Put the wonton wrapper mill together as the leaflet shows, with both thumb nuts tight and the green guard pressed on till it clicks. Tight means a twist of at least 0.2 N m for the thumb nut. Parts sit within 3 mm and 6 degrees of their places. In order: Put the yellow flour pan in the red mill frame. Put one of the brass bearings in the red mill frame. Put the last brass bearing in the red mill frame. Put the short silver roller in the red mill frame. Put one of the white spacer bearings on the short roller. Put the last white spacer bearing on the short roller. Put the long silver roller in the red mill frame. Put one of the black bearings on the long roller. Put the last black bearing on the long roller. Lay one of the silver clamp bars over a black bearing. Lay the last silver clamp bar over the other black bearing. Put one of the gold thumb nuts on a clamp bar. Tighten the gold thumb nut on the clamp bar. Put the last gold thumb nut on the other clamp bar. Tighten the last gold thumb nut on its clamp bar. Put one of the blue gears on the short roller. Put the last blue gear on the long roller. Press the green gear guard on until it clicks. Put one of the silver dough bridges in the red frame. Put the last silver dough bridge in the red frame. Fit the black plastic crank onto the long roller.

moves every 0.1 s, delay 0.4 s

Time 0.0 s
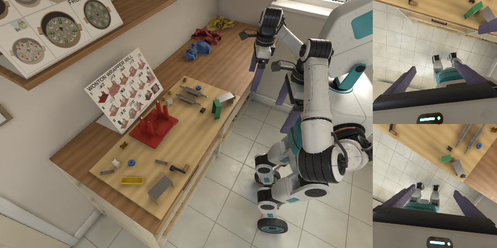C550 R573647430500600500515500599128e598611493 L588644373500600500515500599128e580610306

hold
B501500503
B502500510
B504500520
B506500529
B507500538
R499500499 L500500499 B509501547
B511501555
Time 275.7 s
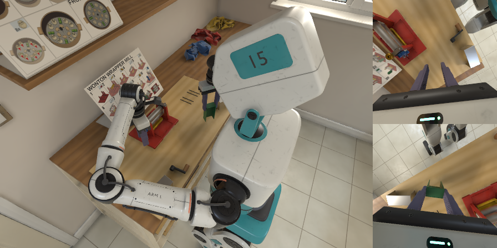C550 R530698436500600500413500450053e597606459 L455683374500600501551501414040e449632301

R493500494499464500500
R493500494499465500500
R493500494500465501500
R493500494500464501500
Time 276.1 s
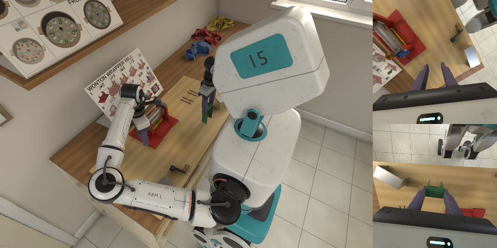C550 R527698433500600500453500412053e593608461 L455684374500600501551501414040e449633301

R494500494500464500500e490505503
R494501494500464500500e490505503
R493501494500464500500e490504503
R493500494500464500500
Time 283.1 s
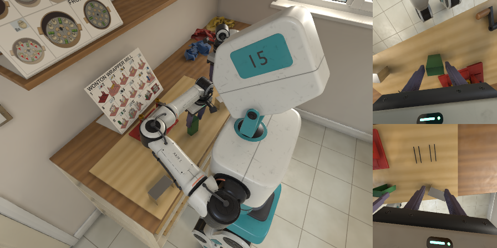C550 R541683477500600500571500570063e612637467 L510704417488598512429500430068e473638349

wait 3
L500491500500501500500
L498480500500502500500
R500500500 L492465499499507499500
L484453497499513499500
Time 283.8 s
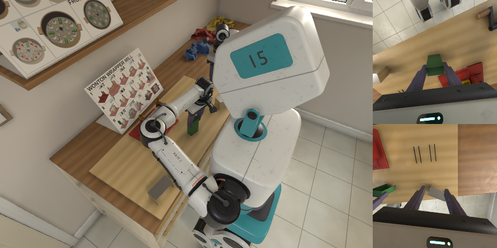C550 R541683477500600500571500570063e612637467 L510704417488598512429500430053e473638349

L474448495499518499500
L466449494498522500500
L460453493498525500500
L456457493499526499500
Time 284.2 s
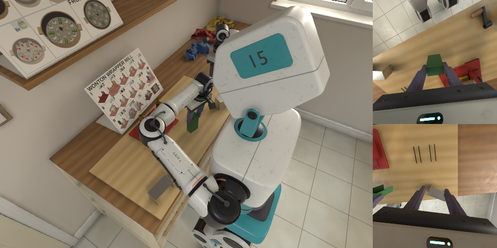C550 R541683477500600500571500570063e612637467 L507692417489599513423500436053e472631345

L452461492499528499500e492483480
L449465491500529500500e495483483
L446471491501529500500e496488486
L444479491501529500500e498490490
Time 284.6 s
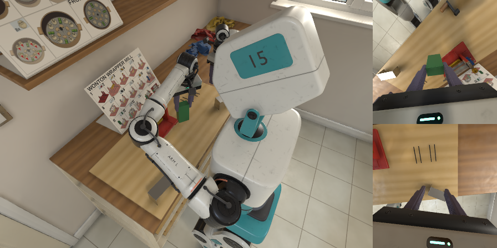C550 R541683477500600500571500570063e612637467 L494672414494599513408500462053e468625339

L442493491501527501500e497498494
L444510491502525501500e494509497
L457531493502521501500
L472546495501517501500
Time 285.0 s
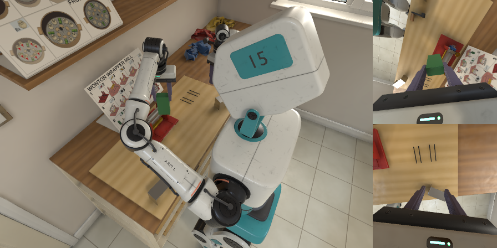C550 R541683477500600500571500570063e612637467 L468655410503599515401502510053e465618331

L487545498501512501500
L496538500501507500500
L500533500
L501532500
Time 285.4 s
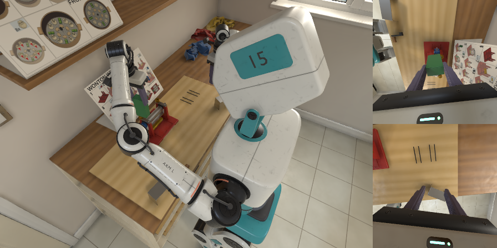C550 R541684477500600500571500570063e612637467 L448660407508598515409501541053e462622329

L500531500
L500530500
L501527500
L501522500
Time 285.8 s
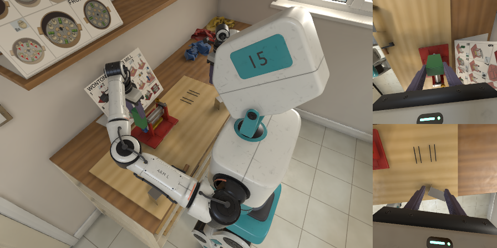C550 R541683477500600500571500570063e612637467 L445678406509598515415500552053e457632326

L500515500
L500509500
L500506500
L500504500
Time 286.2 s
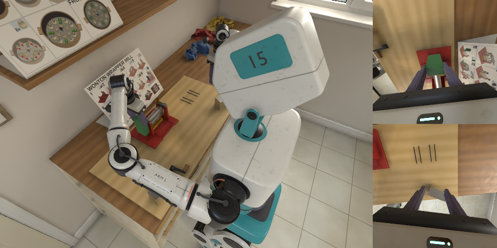C550 R541683477500600500571500570063e612637467 L445693406509598515414500552053e454641323

hold
hold
L500500500
hold
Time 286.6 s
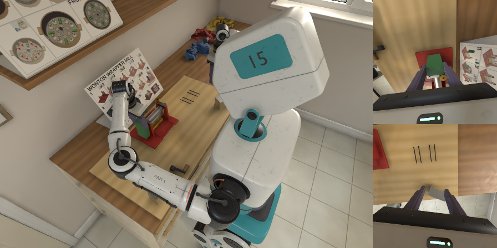C550 R541683477500600500571500570063e612637467 L445697406509598515414500552053e454642323

hold
L500502499
L500504499
L500505499499500501500
L500505500
L500505500500500500500
L500505500
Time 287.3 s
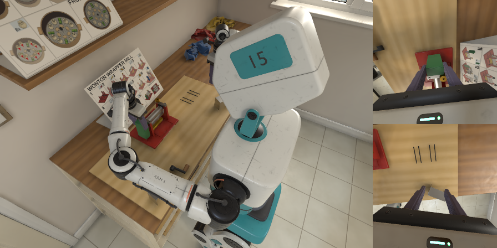C550 R541683477500600500571500570063e612637467 L445698406509598515414500552053e454643323

L500505500
hold
hold
L500500500
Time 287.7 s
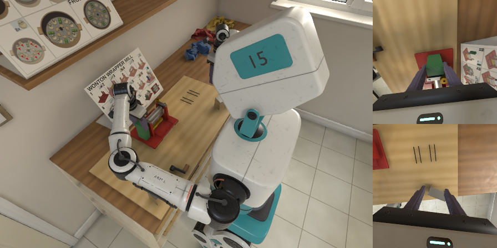C550 R541683477500600500571500570063e612637467 L445700406509599515414500552053e454644323

hold
hold
hold
L500500501500500500515
L500500501500500500508
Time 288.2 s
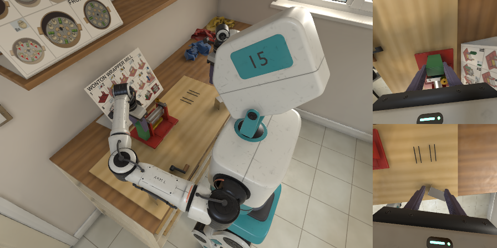C550 R541684477500600500571500570063e612637467 L445700406509599515414500552053e454644322

hold
hold
hold
hold
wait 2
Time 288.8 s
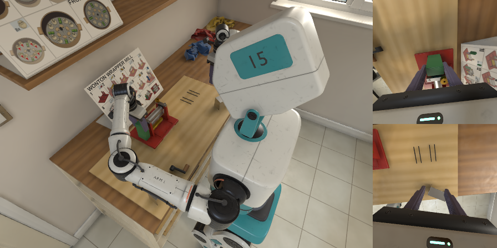C550 R541683477500600500571500570063e612637467 L445700406509599515414500552061e454644323

L500494500
L500485499500499500500
L501472497499497500500
L504464491499494499500
L512469472498486499500
L518480453496478499540
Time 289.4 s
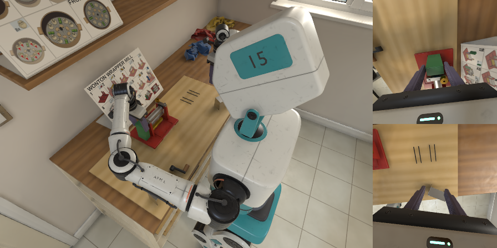C550 R541683477500600500571500570063e612637467 L445698406509599515414500552061e454642323

L522491444495473498540
L524501442494469497540
L524507443494467497540
L524511443494466498540
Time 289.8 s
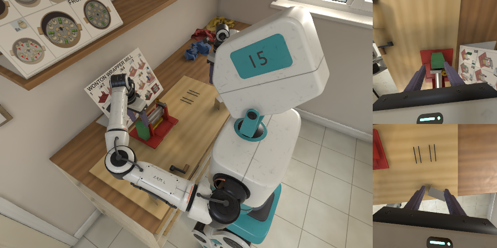C550 R541684477500600500571500570063e612637467 L449685397507599514407501537061e451636312

L523515443494466498540
L523517444494466499519
L523520445494467499500e506502458
L523522447495470499500e509502459
